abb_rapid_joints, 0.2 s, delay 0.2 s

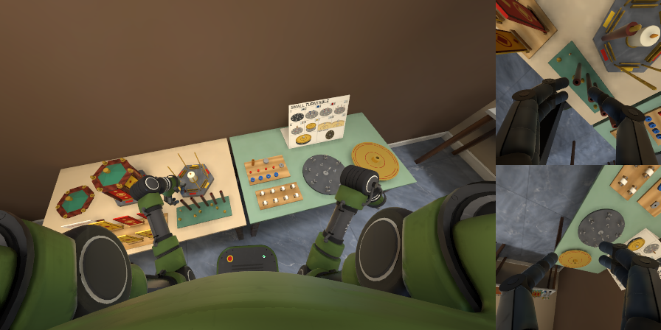R joints 28 -15 139 -47 -106 -85, 313 -453 1160, 30 -30 -91, 70 71 0, 61, tips 0 -40 145, 12 38 147, -12 38 147. L joints 25 -12 115 31 -82 123, 404 314 1015, -4 3 -100, 83 -55 -5, 28, tips 0 23 145, 12 -22 147, -12 -22 146. Torso joints 834. Base. Head -3 60. Camera 97 -4 1823, 50 -3 -87, -5 -100 0
T_ROB_R: MoveAbsJ [28.2,-15.3,138.9,-47.4,-106.0,-85.4], vmax, fine, tool0;
T_ROB_R: g_MoveTo 61.1;
T_ROB_R: Set_thumb [0.0,-39.8,145.3];
T_ROB_R: Set_index [11.5,38.4,146.6];
T_ROB_R: Set_middle [-11.5,38.4,146.6];
T_ROB_L: MoveAbsJ [24.7,-11.9,115.0,31.2,-82.4,123.1], vmax, fine, tool0;
T_ROB_L: g_MoveTo 28.3;
T_ROB_L: Set_thumb [0.0,23.3,145.3];
T_ROB_L: Set_index [11.5,-22.0,146.6];
T_ROB_L: Set_middle [-11.5,-22.3,146.3];
Set_torso [833.9];
Set_base [0.0,0.0,0.0];
Set_head [-3.1,60.1];

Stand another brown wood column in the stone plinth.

T_ROB_R: g_MoveTo 61.4;
T_ROB_R: Set_thumb [0.0,-40.3,145.3];
T_ROB_R: Set_index [11.5,38.8,146.6];
T_ROB_R: Set_middle [-11.5,38.8,146.6];
T_ROB_L: MoveAbsJ [24.8,-12.9,113.3,31.5,-80.1,121.4], vmax, fine, tool0;
T_ROB_L: g_MoveTo 29.0;
T_ROB_L: Set_thumb [0.0,23.1,145.1];
T_ROB_L: Set_index [11.5,-22.1,146.5];
T_ROB_L: Set_middle [-11.5,-22.2,146.3];
Set_base [-0.1,0.1,0.0];
